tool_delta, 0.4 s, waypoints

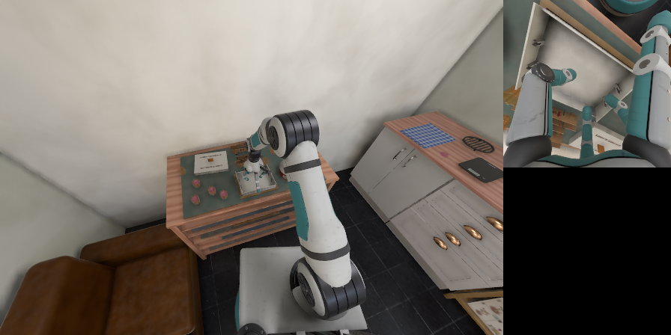R 12 796 593, 0 100 0, -100 0 8, 65, tips 0 -41 146, 110 -35 132, 24 33 147, -24 33 147, -110 -35 132. Base. Camera 899, 0 77 64, 100 0 0

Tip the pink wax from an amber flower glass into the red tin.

R500500500500500500501i504499496m500501500r500501500l496499496 B460579500
